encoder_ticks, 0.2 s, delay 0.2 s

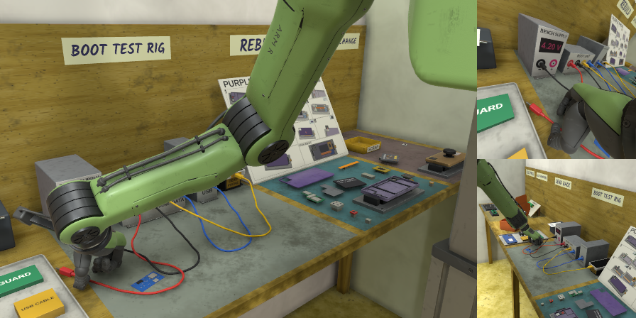R joints -9 35 84 -90 136, 307 -519 -3, 20 -15 -97, -65 -76 -2, 9, tips 17 30 107, 18 64 108, 6 43 75, -10 40 67. Torso joints 810. Base. Camera 378 137 426, -47 -83 -32, -87 49 0
1951,2450,3000,1020,3600,9,17,30,107,18,64,108,6,43,75,-10,40,67,810,0,0,2048

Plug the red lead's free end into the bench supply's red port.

1952,2448,2993,1027,3601,1,17,34,107,18,59,108,7,43,74,-10,40,67,810,0,0,2048
